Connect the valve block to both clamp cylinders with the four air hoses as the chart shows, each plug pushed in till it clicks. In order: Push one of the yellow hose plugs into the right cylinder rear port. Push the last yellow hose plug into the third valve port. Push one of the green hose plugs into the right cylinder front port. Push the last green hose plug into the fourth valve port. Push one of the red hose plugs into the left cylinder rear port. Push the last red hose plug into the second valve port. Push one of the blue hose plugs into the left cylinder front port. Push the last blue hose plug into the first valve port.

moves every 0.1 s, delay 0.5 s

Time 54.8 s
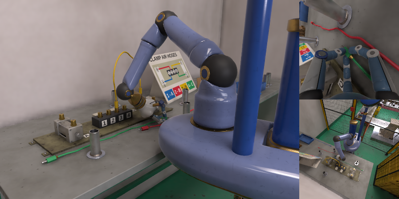C517 R513603519565564541445577466014t500482644i514499641m487499641e516495504

hold
Ri490499496
R500497500
R502486501e509488497
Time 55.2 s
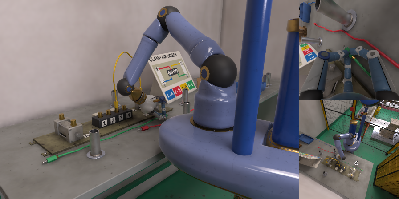C517 R514597519565564541445576466007t500491641i513502642m488502642e518490502

R506472502e517477492
R516459506e527464485
R526452511500500500500e536458478
R536453516e541458474
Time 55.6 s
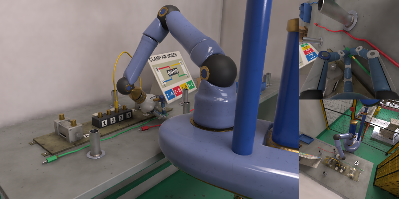C517 R514597519565564541446577466006t500491641i513502642m489502642e518490501

R541458519501501502500e542461470
R540467520504503509500
R538474520508505517500
R535479520509506523500i490499495
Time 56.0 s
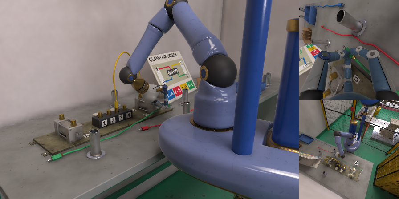C517 R518584521564565541445576466006t500491641i513502642m489502642e524480498

R531481520508506525500
R525482521506506526500
R517481521505506527500m510497495
R501480516504506527500
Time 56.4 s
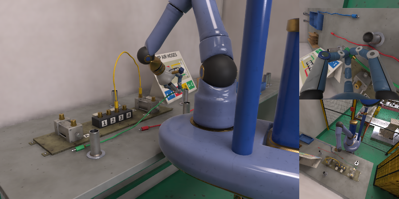C517 R535568529559569542437572470006t500491641i513502642m489502642e542463484

R486481511503505527500m510498495
R476485506501505527500
R473488502499505528500
R472491500498505528500
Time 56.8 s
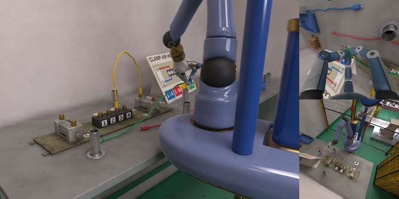C517 R547561537535582545413547483006t500491641i513502642m489503642e553452462

R471494498496505528500
R469497498494505528500
R468500497493505528500
R467503497492505527500
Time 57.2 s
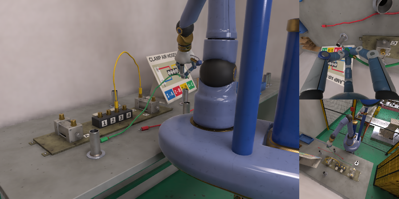C517 R540554541506589546401510492006t500491641i513502642m489503643e552449450

R466507496490505527500
R467516497488505526500e541513538
R471525499487506524500e552521547
R478529501488505521500e552528549
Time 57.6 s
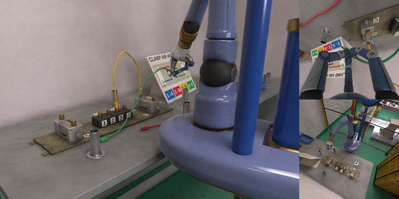C517 R527551540474587542404471502006t500491641i513502642m489504643e552449448

R483529501490504516500
R487523500494502510500
R492517500
R495510500499500502500
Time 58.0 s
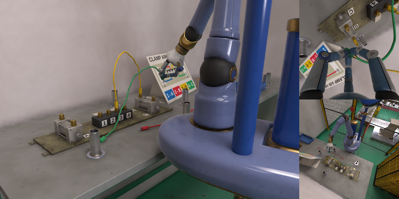C517 R514556539448578535421440516006t500491641i513502643m489504643e562451458

R497505499
hold
hold
hold
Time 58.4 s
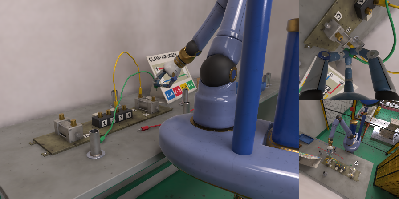C517 R507566540435570529435429527006t500491641i513502643m489504643e581463475

hold
hold
R499503500498500505500
R499507500496500511500
R499508501496500514500
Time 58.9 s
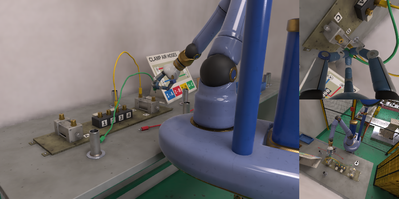C517 R506569540435570529436428528006t500491641i513502643m489504643e584466479

R499508500497501513500
R498507499498501508500
R499506500
R500506500
R500507500
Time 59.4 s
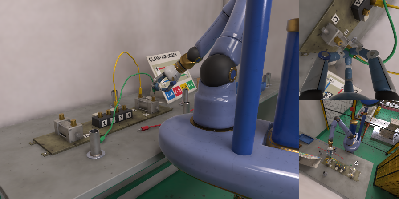C517 R506570540428564527443423531006t500491641i513502643m489504643e589471481

hold
hold
hold
hold
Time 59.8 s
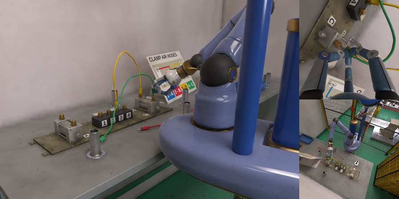C517 R505573540422557526451419533006t500491641i513502643m489504643e599482485

R500505499500500501500t500501500i488498494m512496493
R499509499
R500511500m512495493
R499510500
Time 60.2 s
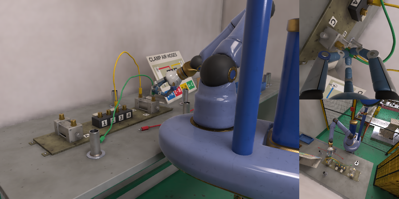C517 R505574540422557526451419533006t500492640i513503643m489504643e601484486

R499508500
hold
R499499501t500495502i492499496m506496496
R498494500500499499500t500487505i502504501m496502501
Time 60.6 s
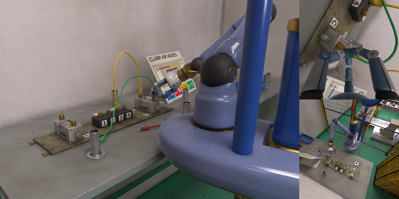C517 R505576540422556526452418533006t500493640i513504643m490506643e603487487

R497489500502497497500t500483506i508509503m489507503
R497487500505495495500t500486505i510510504m488509504
R496487501507494493500i510510504m489509504
R496488501507494493500i504504502m495504502
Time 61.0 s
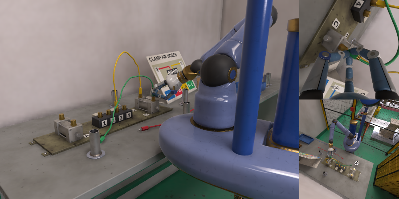C517 R505578540422556526452418533006t500493640i513504643m490506643e604490488

R498492500504496496500t500499500i501501500m499501500
hold
hold
Rt500503500i498498500m503498500
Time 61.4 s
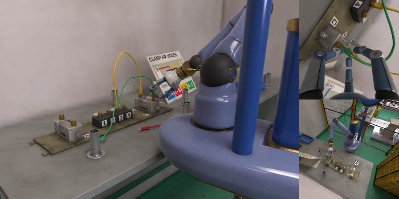C517 R504574540423559525446420526031t500476646i520511646m480511646e599482486

Rt500505500i496497500m504497500
Rt500505500m504497500
Rt500503500i496498500m504497500
Rt500499500i496498500m504497500
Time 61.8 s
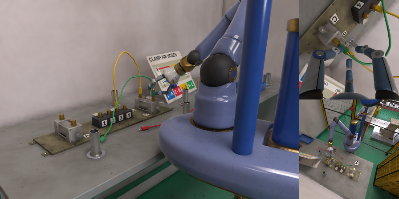C517 R504571540425562524441422520036t500474647i523514646m477513647e593476485

Ri496498500m504498500
Ri496497500m505498500
Ri496497500m505498500
Ri496497500m505497500
Ri495498500m505497500
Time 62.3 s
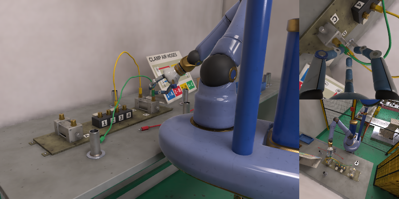C517 R504571540425562524441422520027t500478647i519511646m481511647e593476485

Ri495498500m505497500
Ri495498500m500499500
Ri495497500
R500503500t500504499i495497498m506496497
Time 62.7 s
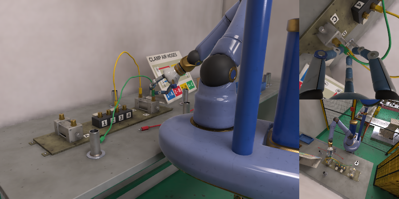C517 R504571540425562524441422520021t500477647i514508647m486508647e593476485

R501507500t500510496i489493492m515492492
R502509500t500513494i486491489m519490489
R501510500t500513495i484490489m519488488
R501512500t500512495i482488488m520486487
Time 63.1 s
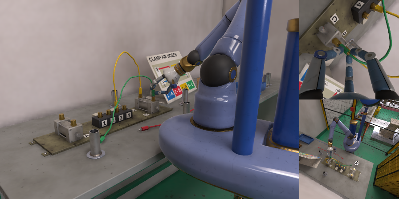C517 R504571540425562524441422520015t500477647i510506647m490506648e593476485

R501513500t500512495i480486486m522484485
hold
R500508500m522482484
Ri480483485
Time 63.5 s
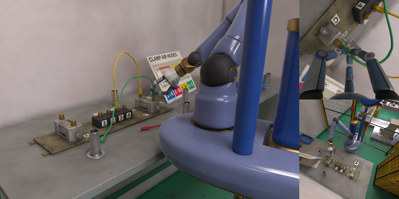C517 R504573539425562524441421520012t500481645i509506647m491508647e595478486

hold
R499506500
R497502501
R496498501i479484485m523483484
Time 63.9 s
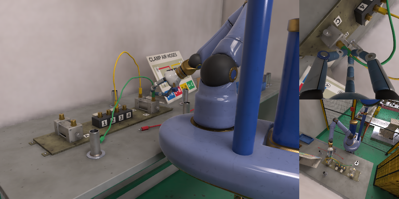C517 R505575539425561524442421519011t500487643i509510647m491511648e597481487

R496497501t500503498i487489490m514488489
R499495500t500495501i502499497m498497496e492491497
R508488497t500490502i513506500m487505499e492483487
R519479492t500497502i498499500m502498499e493475475
R529471485496501502500t500504500i491495498m511494497e487465463
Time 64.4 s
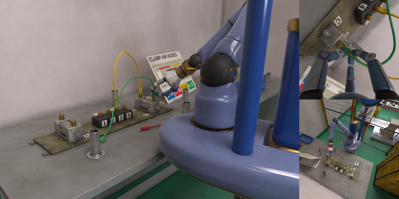C517 R505575539425562524442421520010t500487643i509510647m491511648e597480486

R529467479490502503500t500512496i481489492m520488492e478463458
R517472473483504504500t500500501i501500501m499500501e472468465
R502481468478505505500t500501502i502502503m497503503
R488491469475506505500i502504503m497504503
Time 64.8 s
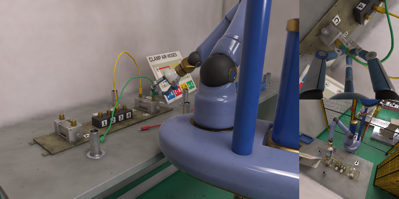C517 R506572539426562524441422520015t500480645i511507645m488507645e593475484

R480498471473506504500t500504501i500501501
R476502475473506503500t500505500
R476504477473507501500t500503499i497498498m503498498
R477505479473507499500t500508496i489494494m511494494
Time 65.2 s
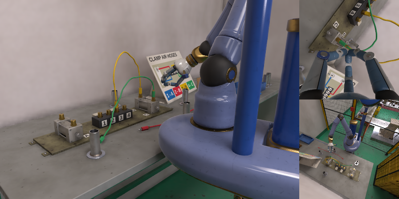C517 R516560530425563519445423533002t500486644i507501644m494501644e585461467

R477506480473507498500t500502500i501500500m499500500
R477506481473507496500i502502501m498502501
R477506482474507495500
R477506482475507494500
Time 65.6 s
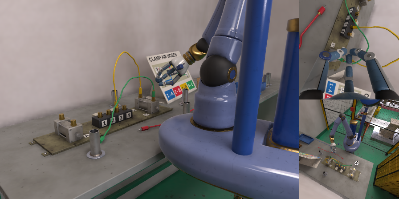C517 R509558518422563503453439564007t500486647i509505647m491505647e576457466

R477506482475507492500
R478506483475507490500
R477506483475508489500
R477507482476508488500
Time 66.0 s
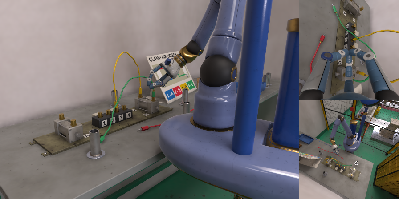C517 R499560509424563486460471587002t500490646i508504646m492504646e571458472

R476507482477508487500
R476508482478508486500
R476509481479508485500
R476510481480508484500
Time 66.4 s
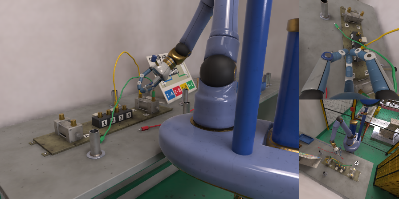C517 R489563501429564470469509595004t500490647i508505646m492505646e565460478

R475511480481508483500t500497500i503501500m497501500
R474514479482508481500t500491500i508504500m492504500
R474517478483508481500t500497500i503501500m497501500
R474522478484508481500t500494500i506503500m494503500
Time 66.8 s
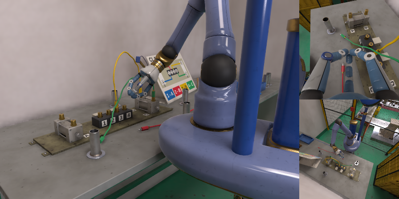C517 R480566493437564456485546588004t500490647i508505646m492505646e556463485

R475526478486507481500t500492500i508505500m492505500
R479530479492505487500t500486500i513508500m487508500
R484531482497502495500t500485500i514508500m486508500e482522514
R491524488
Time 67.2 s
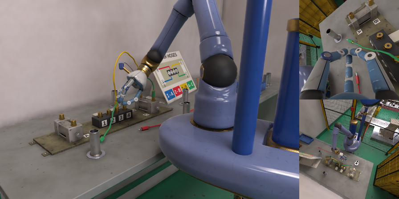C517 R469571484448564444510570571009t500487647i511506646m489506646e543467490

R495517493
R497510497501501500500
R499504499
hold
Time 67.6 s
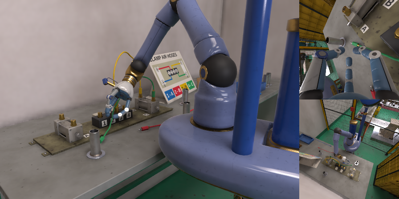C517 R459582474458564436534577554029t500477647i519511646m481511646e528476495

hold
R500500500
hold
hold
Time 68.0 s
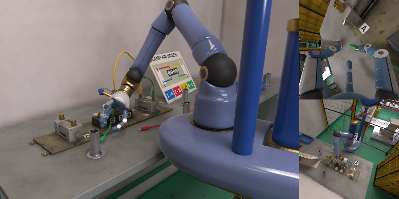C517 R456590471458564436535577554051t500466647i529517646m471517646e525482500

hold
R492504486500498500500t500505500i496498500m504498500
R486510475500496500500
R487516478t500505500
R494518489t500503500i497498500m504498500
R504513494t500504499i495497499m505497499
R510506494t500501500i499500500m501500500
